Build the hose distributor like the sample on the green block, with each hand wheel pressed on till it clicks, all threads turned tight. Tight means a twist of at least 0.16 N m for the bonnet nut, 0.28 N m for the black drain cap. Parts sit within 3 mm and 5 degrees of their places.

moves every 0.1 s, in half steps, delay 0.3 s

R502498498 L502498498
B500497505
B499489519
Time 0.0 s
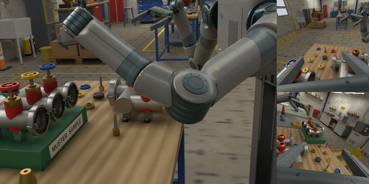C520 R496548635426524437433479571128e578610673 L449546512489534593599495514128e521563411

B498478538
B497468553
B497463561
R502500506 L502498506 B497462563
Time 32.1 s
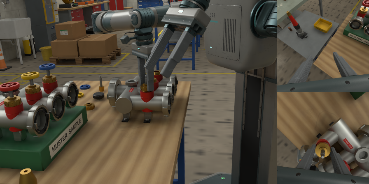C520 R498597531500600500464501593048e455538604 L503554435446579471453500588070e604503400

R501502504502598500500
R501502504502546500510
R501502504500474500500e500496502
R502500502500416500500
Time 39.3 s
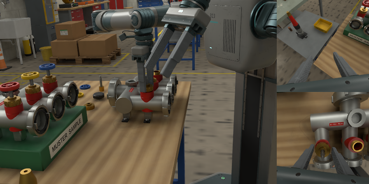C520 R498598531500600500536500593059e455537604 L503554435446579471453500588070e604504400

R502500502500356500500
R502500502500356500500e500502500
R502500502500358500500
R502498502500356500500
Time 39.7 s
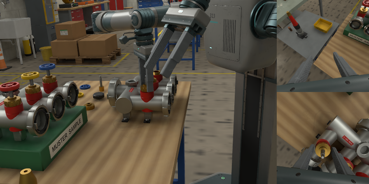C520 R498598531500600500457500590059e455538603 L503554435446579471453500588070e604504400

R502498502500356498500
R502498502500356498500
R500498502500358498500
R500498502498358500500e499504506
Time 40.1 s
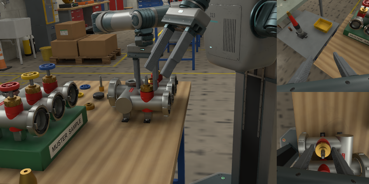C520 R498598531500600500404499529059e455538603 L503555435446579471453500588070e604503400

R502498502498356500500 Le496498501
R501498504500356500500
R502498502500356500500
R502500502500356500500
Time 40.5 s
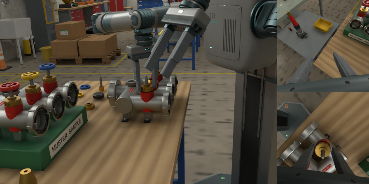C520 R498598531500600500413500450059e455539603 L503555435446579471453500588070e604503400

R502500502500356498500
R502498502500356500500
R502498502500358500500
R502498502500358500500e500500498
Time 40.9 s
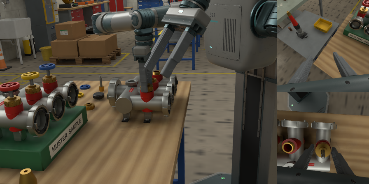C520 R498598531500600500479500402059e455540603 L503554435446579471453500588070e604503400

R500498502500358500500
R500498502500356500500
R502498502500356500500
R501500504500356500500
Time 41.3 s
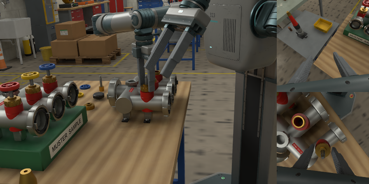C520 R498598531500600500557500418059e455541603 L503554435446579471453500588070e604503400

R501500504500356500500
R502500502500364500500e500500500
R502498502500402500500
hold
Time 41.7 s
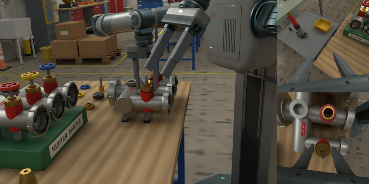C520 R498598531500600500599500487059e455541603 L503554435446579471453500588070e604503400

hold
R500498502500496500500
hold
hold
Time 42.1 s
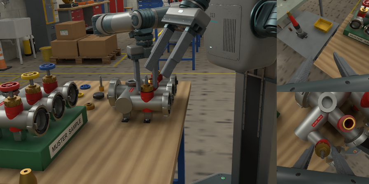C520 R498598531500600500592500538059e455541603 L503554435446579471453500588070e604503400

hold
R502498502500546500485
R502498502500592500500
R502500502500628500500
R502498502500640502500
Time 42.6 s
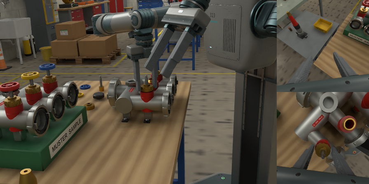C520 R498598531500600500592500539059e455541603 L503554435446579471453500588070e604503400

R502498502500642502493
R502498502500644502504e500496500
R502498502500644502500
R502498502500644502500
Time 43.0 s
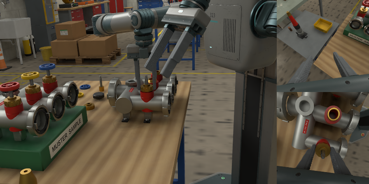C520 R498598531500600500598500480048e455541603 L503554435446579471453500588070e604503400

R502498502500644500500e500494502
R500498502502644500500
R500498502502644500500
R499498504502644500500
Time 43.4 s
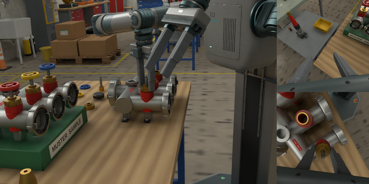C520 R498598531500600500552500414048e455541603 L503554435446579471453500588070e604503400

R499498504502644500500
R501498504502644500500
R501498504502644500500e500492498
R501498504502642500500
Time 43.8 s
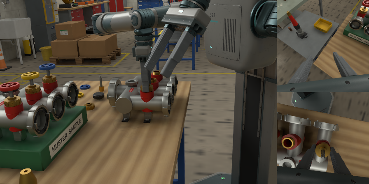C520 R498598531500600500472500404048e455540603 L503554435446579471453500588070e604503400

R501498504500642500500
R501498504500644500500
R501498504500644500500
R501496504500644500500e500492502
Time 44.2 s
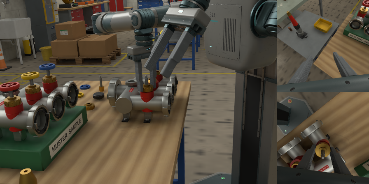C520 R498598531500600500410500456048e455539603 L503554435446579471453500588070e604503400

R501496504500644500500
R501496504500644500500
R501496504502644500500
R501496504502644500500
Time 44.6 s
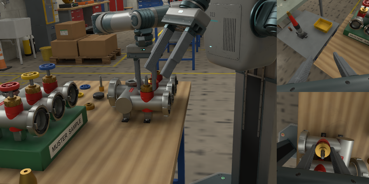C520 R498598531500600500407500536048e455539603 L503555435446579471453500588070e604503400

R501496504502644500500e501490496
R501496504502644500500
R501496504502644500500
R502496502502636500500
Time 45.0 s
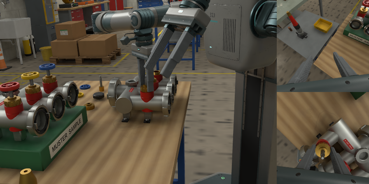C520 R498598531500600500463500593048e455538604 L503554435446579471453500588070e604503400

R502496502502598500500
R502496502502546500510
R502496502500476500500
R502496502500420500500
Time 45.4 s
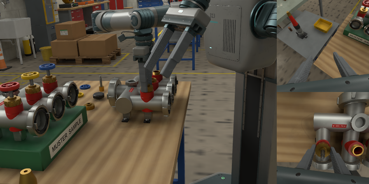C520 R498598531500600499543500590048e455537604 L503554435446579471453500588070e605503400

R502498502500386500500
R502500502500372500500e500500500
R502500502500368500500
R502498502500368500500
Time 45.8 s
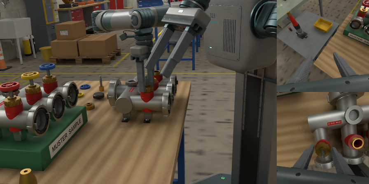C520 R498598531500600500546500589058e455537604 L503554435446579471453500588070e604503400

R501498504500368500500
R502498502500368500500
R502498502500368500500
R502500502500368500500
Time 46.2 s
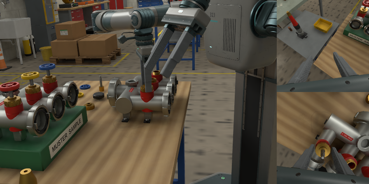C520 R498598531500600500474500597058e455537603 L503555435446579471453500588070e604503400

R502498502500368500500
R502498502500366498500
R502498502500366498500e500500502
R502500502500368498500
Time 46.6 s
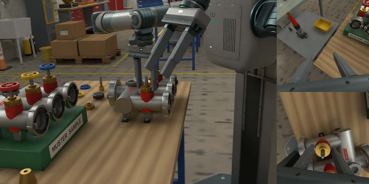C520 R498598531500600500415500552058e455538603 L503555435446579471453500588070e604503400

R502500502498368500500
R502498502498368500500
R500498502500368500500
R500498502500374500500
